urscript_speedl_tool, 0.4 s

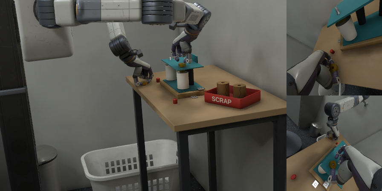R 122 409 1823, 0 100 1, -49 -1 87, 22, tips 16 21 106, 19 73 108, 7 43 73, -9 40 64, -22 39 57. L -39 542 2021, 0 100 0, -74 0 -68, 12, tips 18 -28 106, 17 -65 108, 6 -45 63, -10 -43 56, -22 -42 51. Base. Camera 540, -2 28 96, 100 8 0

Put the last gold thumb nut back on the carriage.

speedl(in_tool([0.026, -0.021, -0.069, 0.02, 0.01, -1.21]), a=5) # right
rq_move(196) # right
set_thumb([0.000, 0.000, 0.000]) # right
set_index([0.000, 0.000, 0.000]) # right
set_middle([0.000, 0.000, 0.000]) # right
set_ring([-0.002, -0.001, 0.003]) # right
set_little([0.000, -0.002, 0.002]) # right
speedl(in_tool([0.000, 0.000, 0.000, 0.00, 0.00, 0.00]), a=5) # left
rq_move(255) # left
set_thumb([0.000, 0.003, 0.000]) # left
set_index([0.000, 0.000, 0.000]) # left
set_middle([0.000, 0.000, 0.000]) # left
set_ring([0.000, 0.000, 0.000]) # left
set_little([0.000, 0.000, 0.000]) # left
set_base([0.000, 0.000, 0.000])
